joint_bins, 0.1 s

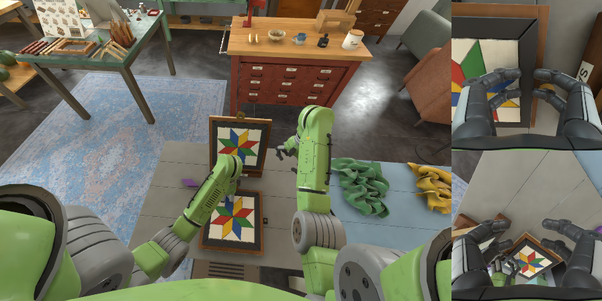R joints 4 -21 83 52 119 149 -108, 478 -227 178, 0 0 -100, -74 -68 0, 46, tips 19 -31 131, 18 31 131, -18 31 131, -18 -31 131. L joints -30 -13 31 88 131 134 -19, 382 20 30, 0 0 -100, 100 0 0, 17, tips 19 17 131, 18 -16 131, -18 -16 131, -18 17 132. Torso joints 782. Base. Camera 103 5 797, 55 5 -83, 9 -100 0

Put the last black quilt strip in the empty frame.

128 128 128 128 128 128 128 93 128 128 128 128 128 128 128 128 128 128 128 128 129 126 133 129 123 135 122 42 128 129 128 128 127 128 128 127 128 128 129 128 128 128 128 128
